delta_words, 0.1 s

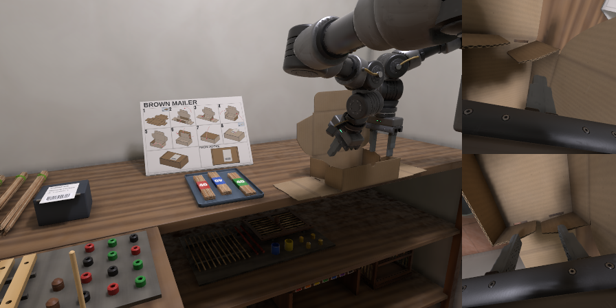R 515 280 1000, 0 100 1, -38 -1 93, 61. L 326 265 946, -21 80 56, -27 -60 76, 0. Base. Camera 362, -1 26 96, 100 4 0

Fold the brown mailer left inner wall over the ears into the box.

R right 2 down 12 near 1 tipaway 0 open 2 L left 23 up 22 near 36 cw 10 tipleft 4 B500500500
